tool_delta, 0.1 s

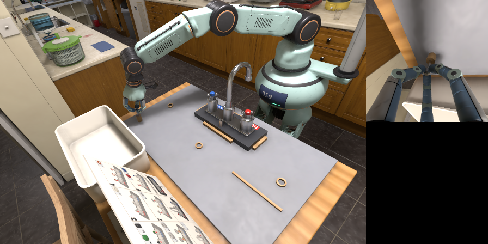R -277 526 715, -24 96 17, -11 14 -98, 10, tips 0 -12 147, 11 6 147, -12 7 147. Base. Camera 1472, -8 66 75, 99 12 0

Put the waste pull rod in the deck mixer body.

R497498489500500500490t500508496i489494493m511494493 B500500500
